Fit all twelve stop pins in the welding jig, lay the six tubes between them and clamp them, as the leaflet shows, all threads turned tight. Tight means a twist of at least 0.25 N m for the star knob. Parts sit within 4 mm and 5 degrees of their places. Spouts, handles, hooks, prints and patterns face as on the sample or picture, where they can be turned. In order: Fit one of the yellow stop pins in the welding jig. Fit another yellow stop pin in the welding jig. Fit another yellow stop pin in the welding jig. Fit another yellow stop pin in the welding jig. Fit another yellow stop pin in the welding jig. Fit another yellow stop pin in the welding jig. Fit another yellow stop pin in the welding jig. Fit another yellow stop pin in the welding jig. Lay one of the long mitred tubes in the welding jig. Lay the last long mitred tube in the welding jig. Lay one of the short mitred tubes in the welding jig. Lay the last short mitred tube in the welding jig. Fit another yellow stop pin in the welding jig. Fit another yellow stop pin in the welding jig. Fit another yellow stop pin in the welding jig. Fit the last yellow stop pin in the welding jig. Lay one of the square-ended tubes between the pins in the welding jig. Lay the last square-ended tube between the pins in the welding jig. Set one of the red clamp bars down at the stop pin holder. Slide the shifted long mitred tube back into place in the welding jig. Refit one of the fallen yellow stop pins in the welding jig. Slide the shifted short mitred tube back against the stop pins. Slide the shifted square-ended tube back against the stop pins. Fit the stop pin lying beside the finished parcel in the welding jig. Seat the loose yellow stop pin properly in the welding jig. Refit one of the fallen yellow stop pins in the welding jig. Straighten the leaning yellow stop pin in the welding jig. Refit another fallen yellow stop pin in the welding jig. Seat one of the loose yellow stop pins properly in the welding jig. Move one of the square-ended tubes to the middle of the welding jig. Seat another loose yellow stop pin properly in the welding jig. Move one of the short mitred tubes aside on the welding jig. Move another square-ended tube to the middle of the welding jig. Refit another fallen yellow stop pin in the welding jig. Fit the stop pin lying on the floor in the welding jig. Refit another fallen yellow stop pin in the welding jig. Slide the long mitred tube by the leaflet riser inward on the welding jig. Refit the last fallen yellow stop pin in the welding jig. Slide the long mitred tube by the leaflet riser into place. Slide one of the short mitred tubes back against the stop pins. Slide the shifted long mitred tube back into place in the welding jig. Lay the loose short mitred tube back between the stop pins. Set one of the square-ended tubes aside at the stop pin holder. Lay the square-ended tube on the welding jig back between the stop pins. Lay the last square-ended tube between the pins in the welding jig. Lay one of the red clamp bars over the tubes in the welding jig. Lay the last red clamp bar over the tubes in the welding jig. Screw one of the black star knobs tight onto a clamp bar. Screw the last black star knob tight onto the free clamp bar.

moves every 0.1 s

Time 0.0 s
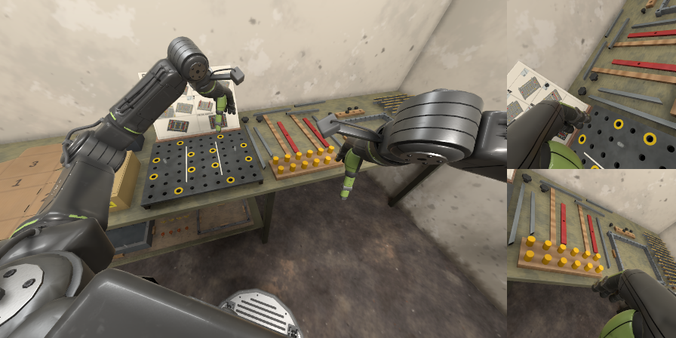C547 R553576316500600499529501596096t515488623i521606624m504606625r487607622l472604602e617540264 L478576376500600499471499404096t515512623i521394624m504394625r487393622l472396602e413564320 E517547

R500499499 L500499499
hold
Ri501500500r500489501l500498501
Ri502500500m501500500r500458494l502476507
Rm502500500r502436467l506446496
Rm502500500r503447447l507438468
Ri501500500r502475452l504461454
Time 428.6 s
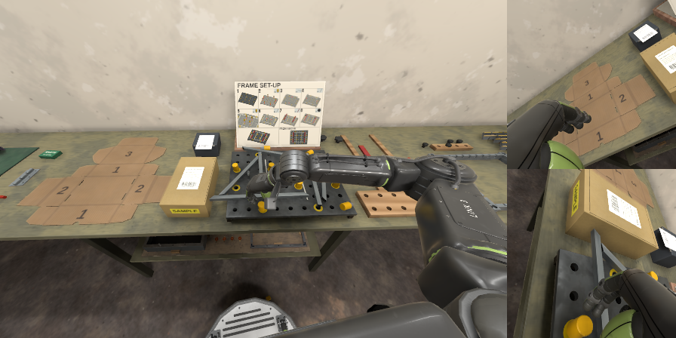C545 R508623331515599500413513547035t515521624i523572626m506572625r490540566l479540559e597568309 L382554281500600499517499401096t515512623i521394624m504394625r487393622l472396602e373544193 E490545

R501512499
hold
hold
R501499500
hold
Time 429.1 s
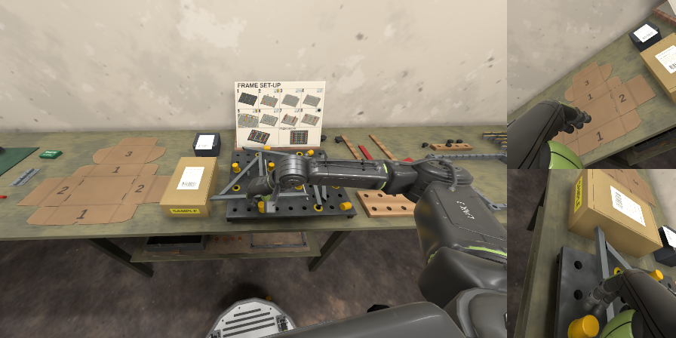C545 R507626331515599500413513547035t515521624i523572626m506572625r490540566l479540559e597569309 L382554281500600499517499401096t515512623i521394624m504394625r487393622l472396602e374544193 E490545

Rt500512500i500487500m500488500
hold
Rt500506500i500493500m500495500
Rt501505498i500499498m500499498r500500499
Rt501511496i499498498m500496497r500500497l500500498
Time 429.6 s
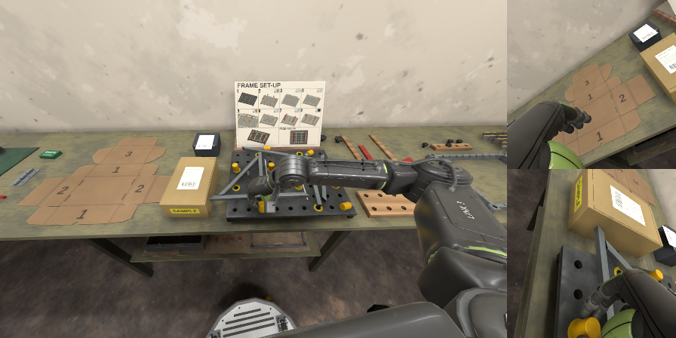C545 R507626331515599500413513547020t515528624i523562625m506564625r490540565l479540559e597570309 L382554281500600499517499401096t515512623i521394624m504394625r487393622l472396602e373544193 E490545

Rt502517494i499494497m500492496
R500497500t501516495r500500497l501500497
R500494500m499492497r500500497e498493502
R500491500500500501500l501501498e501493501
R500489500500500503500m499491497r500500497l500500498
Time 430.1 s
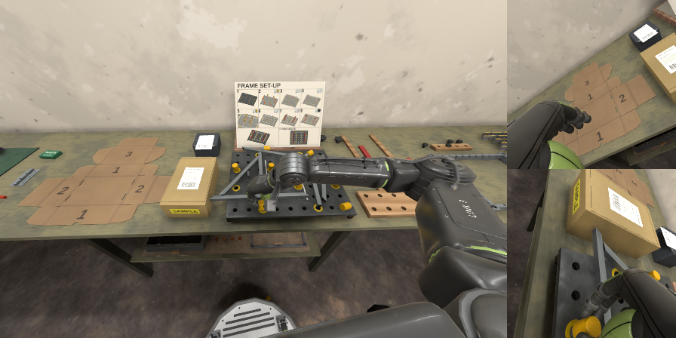C545 R507624331514599500413512547016t516531623i523560624m506564625r491540561l479540555e597568309 L382554281500600499517499401096t515512623i521394624m504394625r487393622l472396602e374543193 E490545

R503490499500500505500t500509498i500498500m500493498l500500498
R506490500500500509500r500500497l500500498
R507493500499500509500t500510498i500497500m500492497l500501498
R506495499499500507500t500512497i499496499m500491496r499501498l500501498
R504496499500500505500t500514496i499495498m500490496l500501498
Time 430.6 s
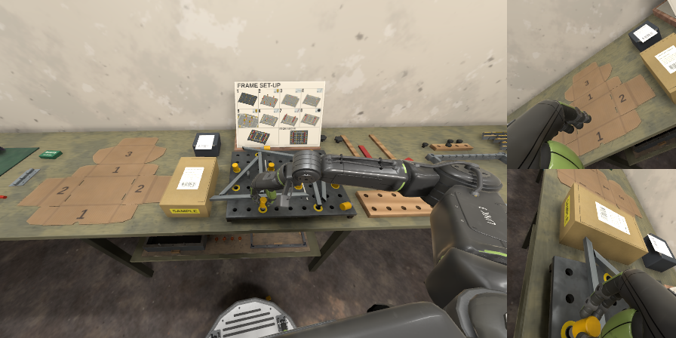C545 R509620331501600499412501548016t516531624i523560625m506564625r490541558l479541552e603568304 L382554281500600499517499401096t515512623i521394624m504394625r487393622l472396602e373544193 E490545

hold
Rt500515495i499494498m500489496r500501499l500501499
hold
hold
Rr500502499
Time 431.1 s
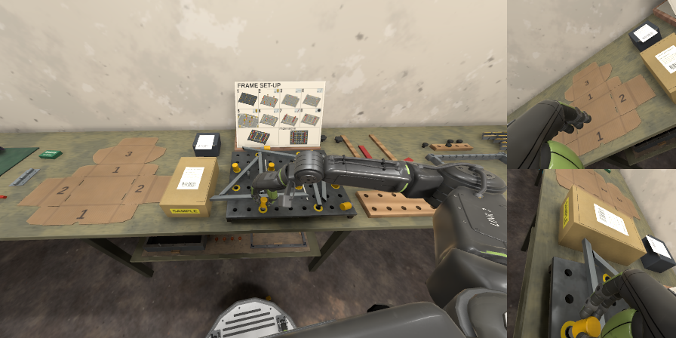C545 R509620331500600500412500548016t515531624i523559624m506564626r490542556l478542551e605568303 L382554281500600499517499401096t515512623i521394624m504394625r487393622l472396602e374544193 E490545

hold
R502500500
hold
hold
hold
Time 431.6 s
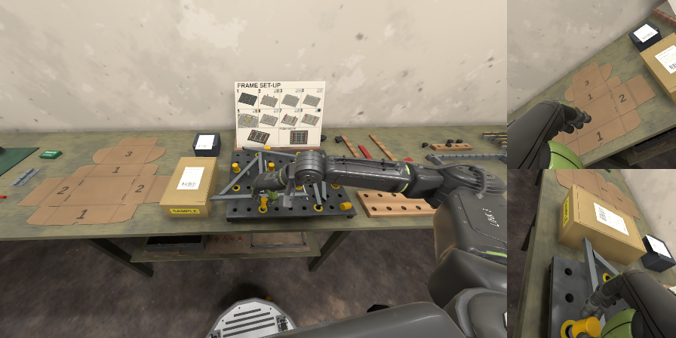C545 R509620332500600500412500548016t515531624i523559624m506564626r490543556l478542551e605568303 L382554281500600499517499401096t515512623i521394624m504394625r487393622l472396602e373544193 E490545

R500499498502500500500
R500499497505500499500
R500500495508500499500
R500500495509500499500
R500502496506500499500
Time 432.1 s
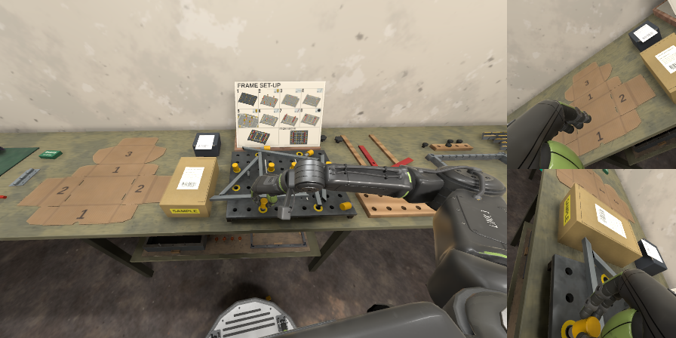C545 R509621330502600509412497547016t515531624i523559624m506564626r490543556l478542551e605569302 L382554281500600499517499401096t515512623i521394624m504394625r487393622l472396602e374544193 E490545

R500504498503500499500
R500506499
R501508500
R501509500
R501508499
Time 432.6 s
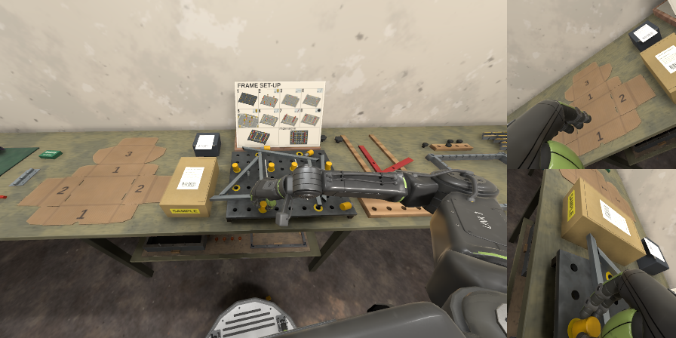C545 R509625330503599512412497547016t515531624i523559624m506564626r490543556l478542551e605571302 L382554281500600499517499401096t515512623i521394624m504394625r487393622l472396602e374544193 E490545

R501504499
hold
Rt499515496
hold
R501500500t499511497i499496499m500492497
